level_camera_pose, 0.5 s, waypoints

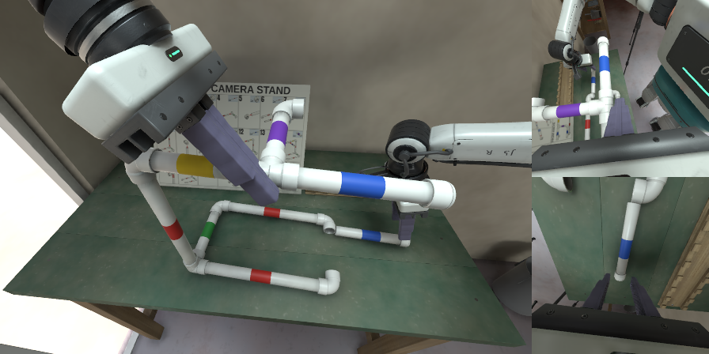R 340 455 295, 34 94 -6, 16 0 99, 48. L -1 180 162, 56 83 -8, -16 1 -99, 0. Base. Head -10 44. Camera 535, 0 69 72, 100 0 0
R585614324534594494516500599048 L500545290556583492484501401000 B500500500 E500500

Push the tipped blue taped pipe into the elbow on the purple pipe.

R591628323534594493518500598048
